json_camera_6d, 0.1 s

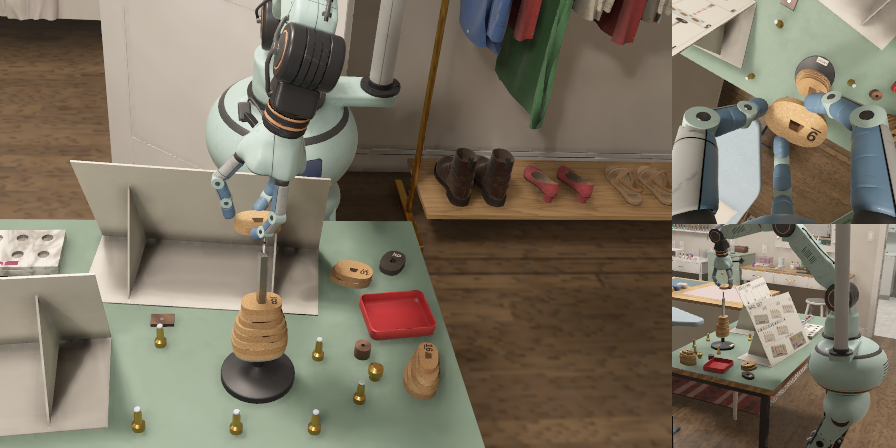R -122 -12 1146, -35 77 53, 93 26 25, 44, tips 0 -26 145, 29 14 146, -29 13 146. Base. Camera 991, 9 -81 -58
{"arm": {"position": [-0.122, -0.012, 1.146], "rotation": [-0.054, -0.584, 0.810, 0.935, 0.256, 0.247], "gripper": 0.044, "thumb": [0.000, -0.026, 0.145], "index": [0.029, 0.014, 0.146], "middle": [-0.029, 0.013, 0.146]}, "base": [0.000, 0.000, 0.000]}

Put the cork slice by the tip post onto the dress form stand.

{"arm": {"position": [-0.113, -0.012, 1.149], "rotation": [-0.041, -0.586, 0.810, 0.936, 0.260, 0.236], "gripper": 0.029, "thumb": [0.000, -0.026, 0.145], "index": [0.021, 0.013, 0.144], "middle": [-0.021, 0.012, 0.144]}, "base": [0.000, 0.000, 0.000]}
